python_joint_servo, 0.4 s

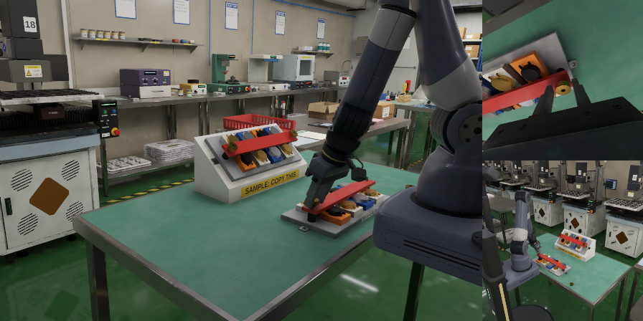R joints -33 30 133 -88 12 -58, 327 120 72, 35 -2 -94, 6 100 0, 38. Torso joints 527. Base. Camera -129 871 404, 66 -70 -27, -72 -69 3
arm.servo_j([-0.579, 0.526, 2.318, -1.529, 0.209, -1.005])
arm.gripper.move(0.038)
torso.move(0.527)
base.move(0.000, 0.000, 0.000)

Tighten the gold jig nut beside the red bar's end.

arm.servo_j([-0.548, 0.525, 2.289, -1.152, 0.190, -1.411])
